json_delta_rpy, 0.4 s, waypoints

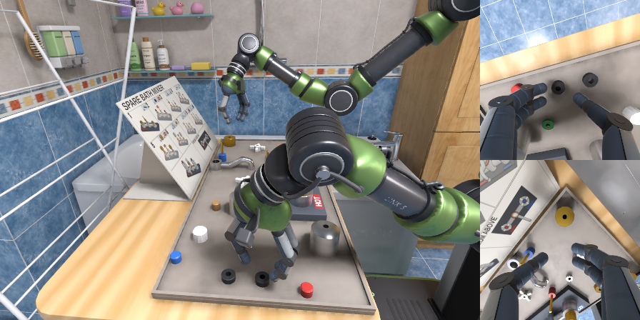R 691 -264 132, 0 0 -100, -67 -74 0, 35, tips 0 -27 145, 12 26 147, -12 26 147. L 577 311 53, 0 0 -100, 94 -35 0, 39, tips 0 29 145, 12 -28 146, -12 -28 146. Base. Camera 567 650 406, 11 -90 -43, -99 -11 -3

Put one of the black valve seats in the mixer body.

{"right": {"position": {"x": 0.1, "y": -0.2, "z": -0.1}, "thumb": {"thumb_x": 0.0, "thumb_y": -0.1, "thumb_z": 0.3}, "index": {"index_x": 0.0, "index_y": 0.4, "index_z": 0.1}, "middle": {"middle_x": 0.0, "middle_y": 0.4, "middle_z": 0.1}}, "left": {"position": {"x": -0.2, "y": 2.0, "z": -24.0}, "rotation": {"roll": 0.2, "pitch": 0.0, "yaw": 2.8}, "grip": 0.22, "thumb": {"thumb_x": 0.0, "thumb_y": -6.5, "thumb_z": 0.0}, "index": {"index_x": 0.0, "index_y": 6.3, "index_z": 0.0}, "middle": {"middle_x": 0.0, "middle_y": 6.3, "middle_z": 0.0}}, "base": {"forward": -0.4, "left": 0.5, "turn_left": 0.0}}
